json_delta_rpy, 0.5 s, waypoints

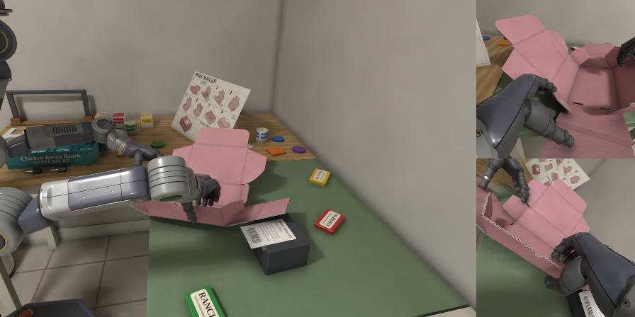R 580 -50 106, 12 19 -97, 32 92 22, 38, tips 15 20 124, 21 73 125, 4 73 126, -13 74 122, -28 76 109. L 450 181 60, 27 -67 -69, -96 -27 -11, 96, tips 15 11 123, 21 -96 127, 4 -105 125, -12 -106 122, -28 -103 103. Base. Camera 579 -648 554, 14 88 -45, 99 -14 4

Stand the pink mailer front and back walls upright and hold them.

{"right": {"position": {"x": 0.3, "y": 2.0, "z": -4.0}, "rotation": {"roll": 0.0, "pitch": -0.1, "yaw": -0.1}, "thumb": {"thumb_x": 0.3, "thumb_y": -0.3, "thumb_z": 0.1}, "index": {"index_x": 0.0, "index_y": 0.6, "index_z": 0.2}, "middle": {"middle_x": 0.0, "middle_y": 0.3, "middle_z": -0.1}, "ring": {"ring_x": 0.0, "ring_y": -0.2, "ring_z": 0.0}, "little": {"little_x": 0.0, "little_y": -0.2, "little_z": 0.0}}, "left": {"position": {"x": 0.5, "y": 0.2, "z": -0.1}, "rotation": {"roll": 0.0, "pitch": -0.1, "yaw": -0.1}, "thumb": {"thumb_x": -0.2, "thumb_y": -0.3, "thumb_z": 0.8}, "index": {"index_x": -0.9, "index_y": 0.3, "index_z": -0.5}, "middle": {"middle_x": 1.1, "middle_y": -1.6, "middle_z": 0.0}, "ring": {"ring_x": 0.0, "ring_y": 0.5, "ring_z": -0.1}, "little": {"little_x": -0.2, "little_y": -1.6, "little_z": -0.3}}}
